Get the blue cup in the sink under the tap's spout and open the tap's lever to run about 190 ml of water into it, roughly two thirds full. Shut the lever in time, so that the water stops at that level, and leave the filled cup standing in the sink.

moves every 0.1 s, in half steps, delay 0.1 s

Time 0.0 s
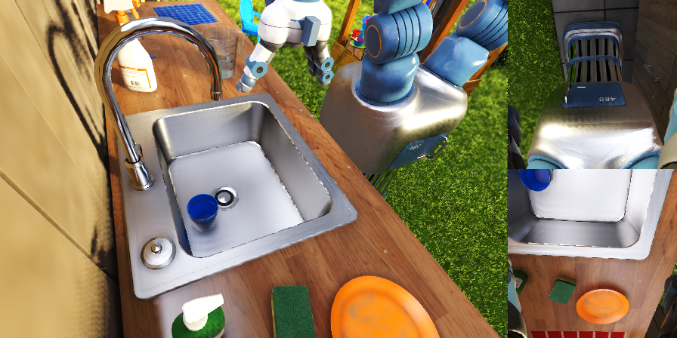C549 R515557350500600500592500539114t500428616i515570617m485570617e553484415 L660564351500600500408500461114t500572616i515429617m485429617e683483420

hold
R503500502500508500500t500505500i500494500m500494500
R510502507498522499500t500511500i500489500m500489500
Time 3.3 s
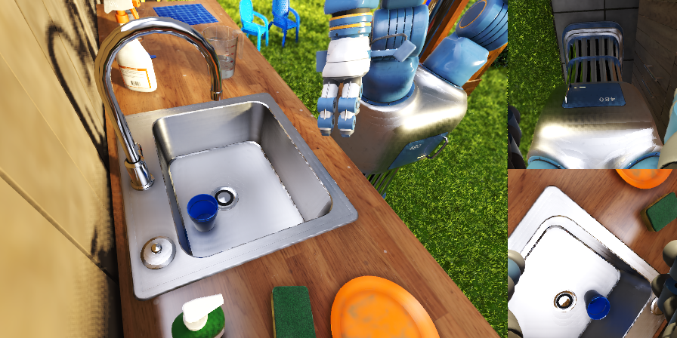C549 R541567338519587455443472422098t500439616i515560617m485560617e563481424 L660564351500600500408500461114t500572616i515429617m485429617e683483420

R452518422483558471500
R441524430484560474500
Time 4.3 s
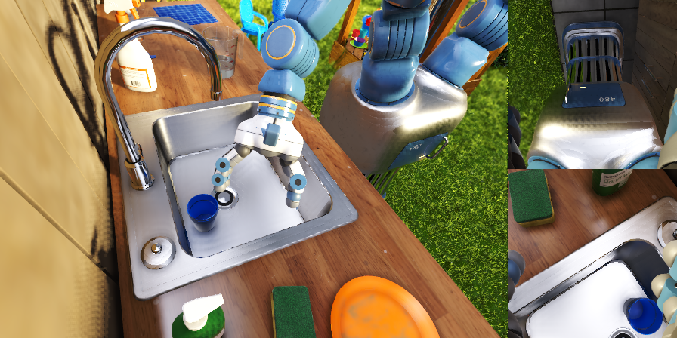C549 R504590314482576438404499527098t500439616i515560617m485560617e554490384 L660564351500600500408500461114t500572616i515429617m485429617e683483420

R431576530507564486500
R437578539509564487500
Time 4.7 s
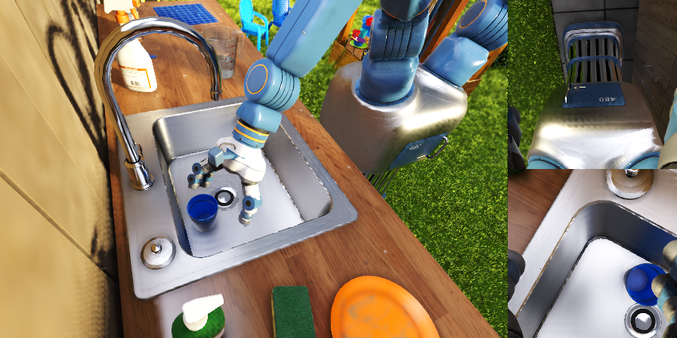C549 R490607321464583456428505569098t500439616i515560617m485560617e551500371 L660564351500600500408500461114t500572616i515429617m485429617e683483420

R466582559512562486500
R475582563513562485500
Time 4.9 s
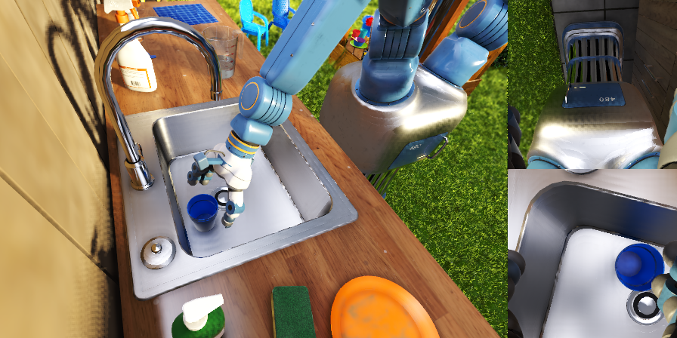C549 R485616327460586469447505585098t500439616i515560617m485560617e548505365 L660564351500600500408500461114t500572616i515429617m485429617e683483420

R484582565512562486500
R494572557509552487500
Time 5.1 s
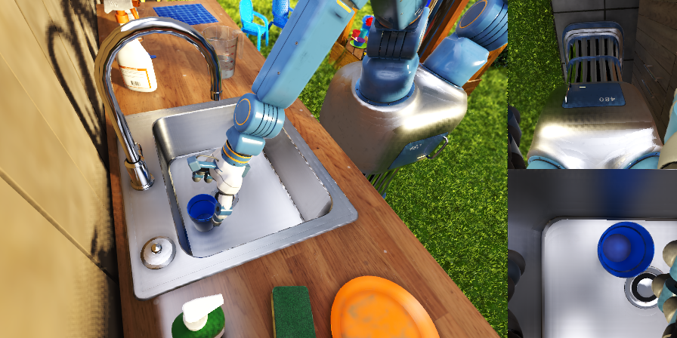C549 R483625335459590484469503595098t500439616i515560617m485560617e543510365 L660564351500600500408500461114t500572616i515429617m485429617e683483420

R502554543507540490500
R502530526505524493500
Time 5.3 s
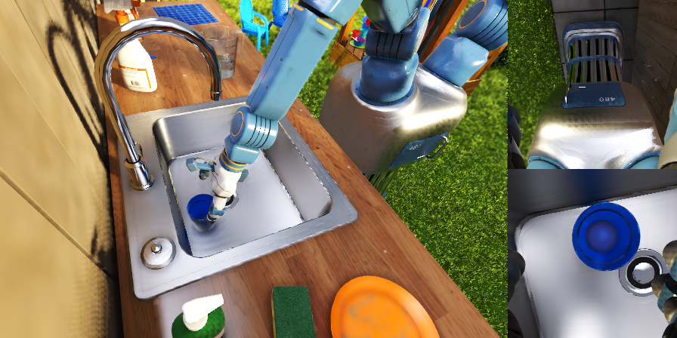C549 R482633340461592494488501599098t500439616i515560617m485560617e538515364 L660564351500600500408500461114t500572616i515429617m485429617e683483420

R502512511502510497500
hold
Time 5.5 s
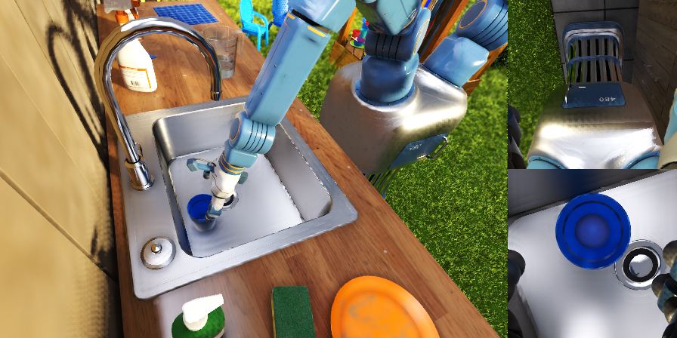C549 R483636342463593498495500600098t500439616i515560617m485560617e536518364 L660564351500600500408500461114t500572616i515429617m485429617e683483420

hold
hold
hold
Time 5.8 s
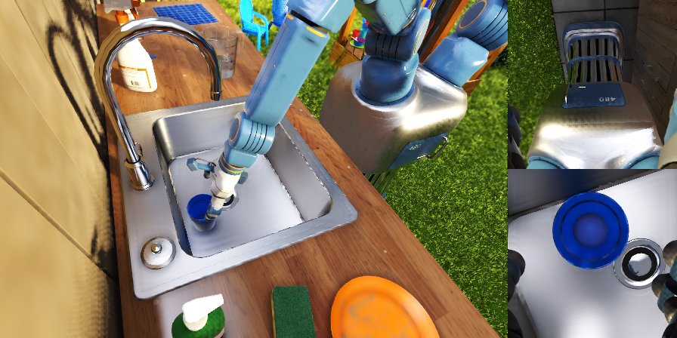C549 R483636343463593498495500600098t500439616i515560617m485560617e535518365 L660564351500600500408500461114t500572616i515429617m485429617e683483420

R487530498
R475560497
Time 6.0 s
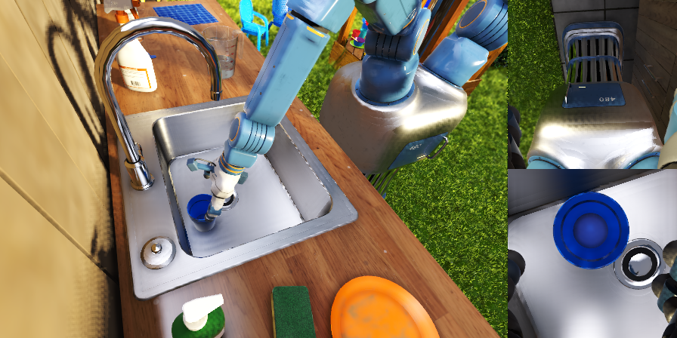C549 R483636342463593498495500600098t500439616i515560617m485560617e535518365 L660564351500600500408500461114t500572616i515429617m485429617e683483420

R472570498
R478564497
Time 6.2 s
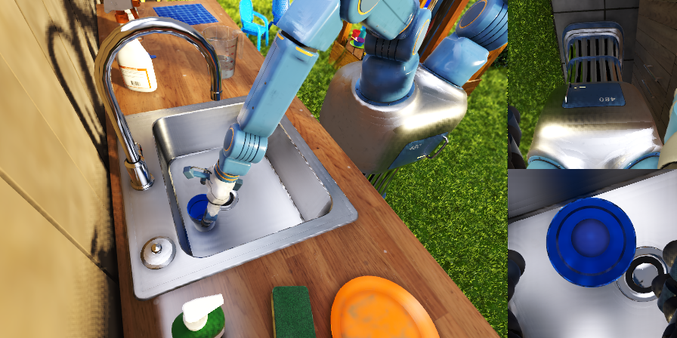C549 R479644342463593499495500600098t500439616i515560617m485560617e533524362 L660564351500600500408500461114t500572616i515429617m485429617e683483420

R486554500
R490544500
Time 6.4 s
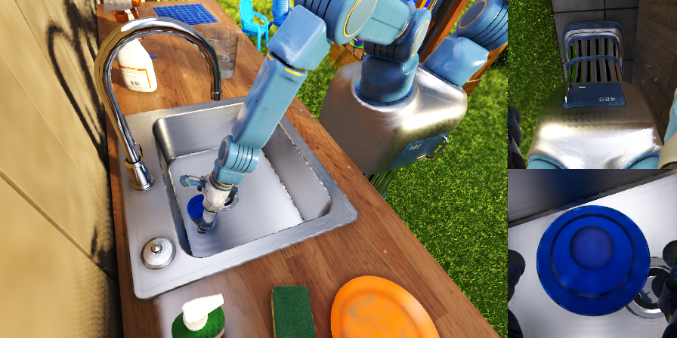C549 R477651342463593498495500600098t500439616i515560617m485560617e530531361 L660564351500600500408500461114t500572616i515429617m485429617e683483420

R494526501
R497508501
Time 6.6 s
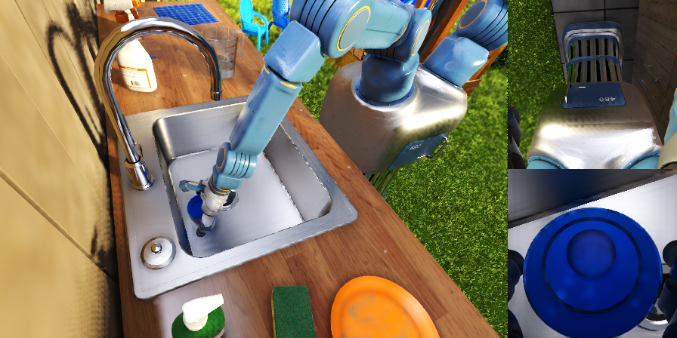C549 R476656342463593498495500600098t500439616i515560617m485560617e529536360 L660564351500600500408500461114t500572616i515429617m485429617e683483420

hold
hold
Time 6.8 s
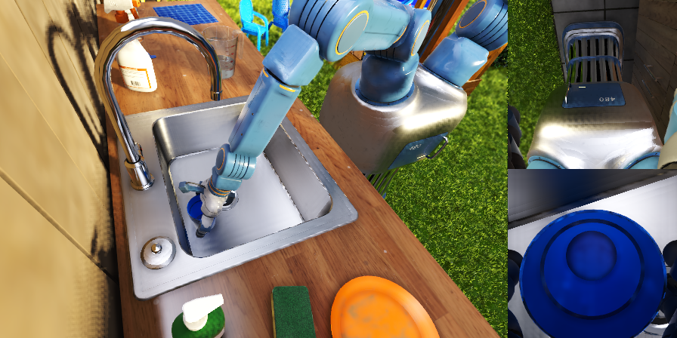C549 R476656342463593498495500600098t500439616i515560617m485560617e529537359 L660564351500600500408500461114t500572616i515429617m485429617e683483420

hold
R500500500
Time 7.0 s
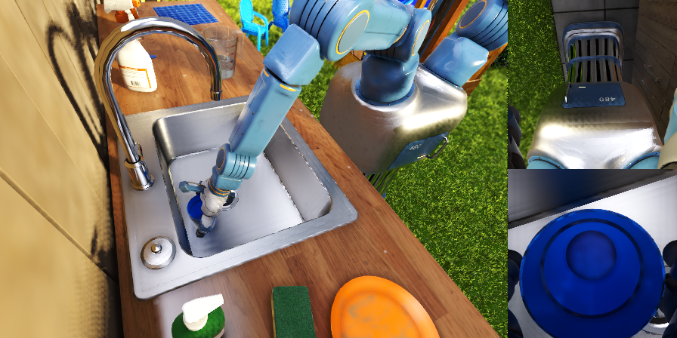C549 R476656342463593498495500600098t500439616i515560617m485560617e529537359 L660564351500600500408500461114t500572616i515429617m485429617e683483420

Rt500504500i500495500m500495500
hold
Rt500504500i500495500m500495500
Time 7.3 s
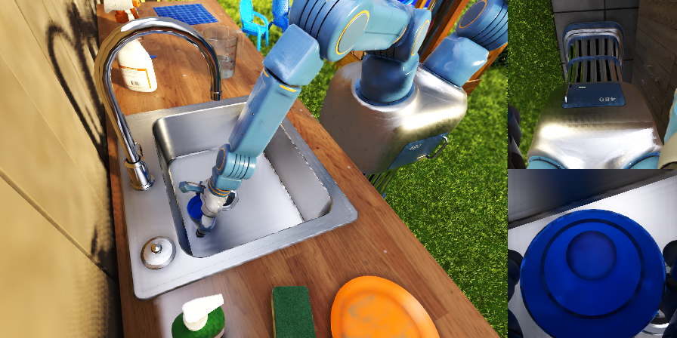C549 R476656342463593498495500600097t500439616i515559617m485559617e529537359 L660564351500600500408500461114t500572616i515429617m485429617e683483420

Rt500504500i500495500m500495500
Rt500504500i500495500m500495500
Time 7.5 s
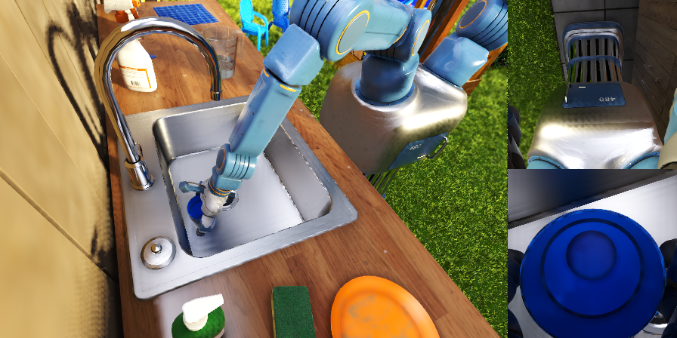C549 R476656342463593498495500600090t500442616i515555617m485555617e529537359 L660564351500600500408500461114t500572616i515429617m485429617e683483420

Rt500504500i500495500m500495500
Rt500504500i500495500m500495500
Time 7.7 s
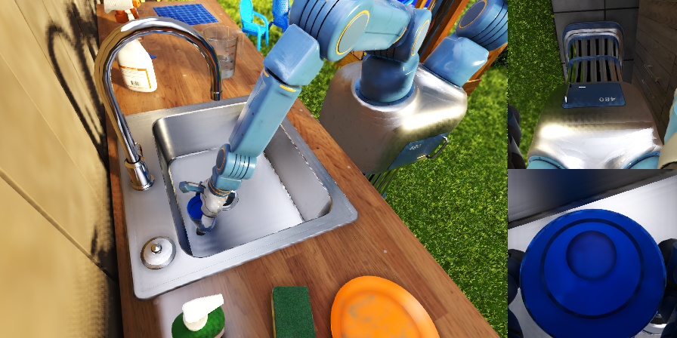C549 R476656342463593498495500600085t500444616i515553617m485553617e529537359 L660564351500600500408500461114t500572616i515429617m485429617e683483420

Rt500504500i500495500m500495500
Rt500504500i500495500m500495500
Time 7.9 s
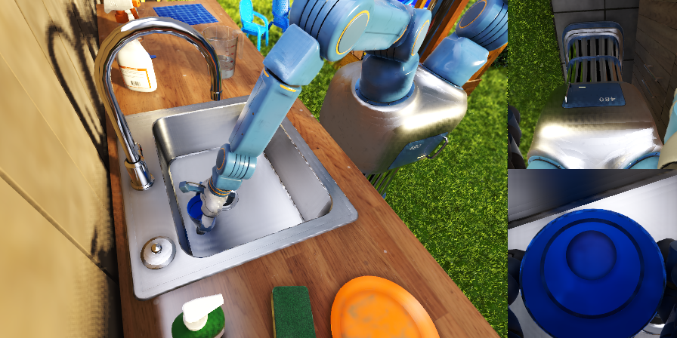C549 R476656342463593498495500600081t500446616i515550617m485550617e529537359 L660564351500600500408500461114t500572616i515429617m485429617e683483420

Rt500504500i500495500m500495500
Rt500504500i500495500m500495500
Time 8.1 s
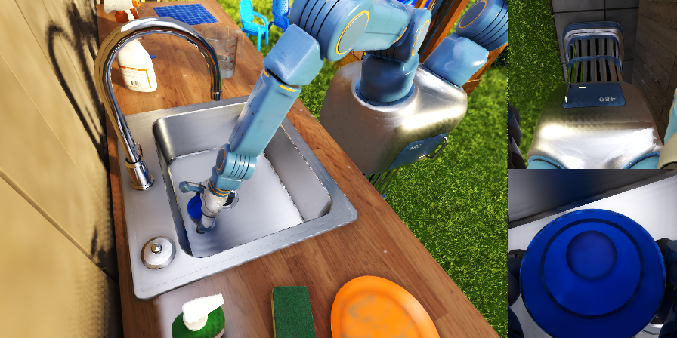C549 R476656342463593498495500600076t500449616i515548617m485548617e529537359 L660564351500600500408500461114t500572616i515429617m485429617e683483420

Rt500504500i500495500m500495500
Rt500504500i500495500m500495500
